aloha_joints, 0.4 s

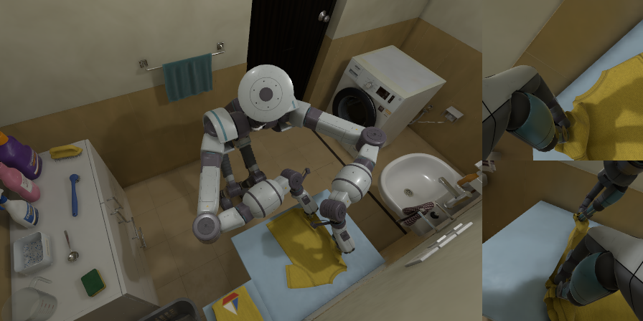R joints 116 34 -83 132 46 -86 99, 603 77 868, 0 27 -96, 100 4 1, 0, tips 21 52 153, 29 69 155, 6 64 155. L joints 133 33 -97 102 55 -87 69, 826 84 895, 0 27 -96, -100 -4 -2, 0, tips 17 -46 153, 26 -62 154, 6 -63 154. Torso joints 284. Base. Camera 864 -553 2055, -48 32 -82, 48 88 6
[2.330, 0.570, -1.693, 1.785, 0.960, -1.520, 1.203, 0.00, 0.017, -0.046, 0.153, 0.026, -0.062, 0.154, 0.006, -0.063, 0.154, 2.030, 0.586, -1.442, 2.305, 0.808, -1.509, 1.737, 0.00, 0.021, 0.052, 0.153, 0.029, 0.069, 0.155, 0.006, 0.064, 0.155, 0.284, 0.000, 0.000, 0.000]

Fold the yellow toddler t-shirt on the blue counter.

[2.360, 0.455, -1.756, 1.733, 0.922, -1.667, 1.195, 0.00, 0.025, -0.074, 0.143, 0.029, -0.045, 0.147, 0.007, -0.054, 0.150, 1.943, 0.689, -1.393, 2.355, 0.732, -1.335, 1.799, 0.00, 0.025, 0.080, 0.141, 0.029, 0.050, 0.147, 0.006, 0.054, 0.149, 0.284, 0.000, 0.000, 0.000]
